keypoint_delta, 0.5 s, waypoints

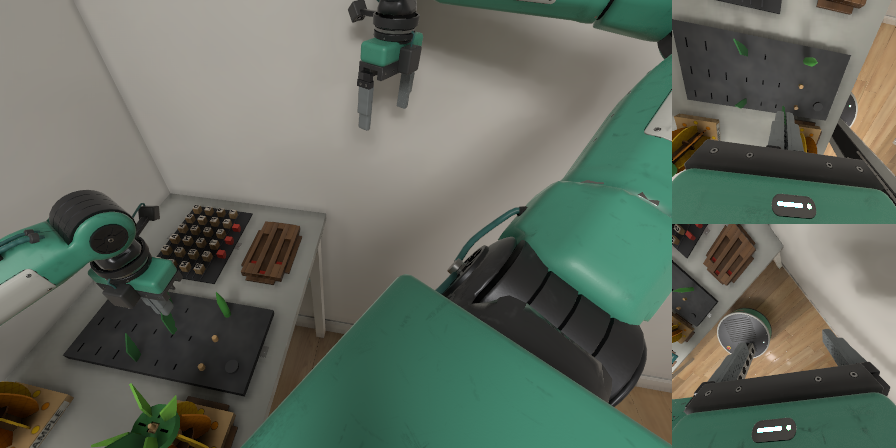R 91 254 545, 0 100 -1, 67 0 74, 110. L -304 481 269, 0 100 1, 98 0 -19, 2. Base. Camera 656, 0 71 70, 100 0 0

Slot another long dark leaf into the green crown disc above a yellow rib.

R500500500497499496503499503 L538423394495500498504500497 B500500500
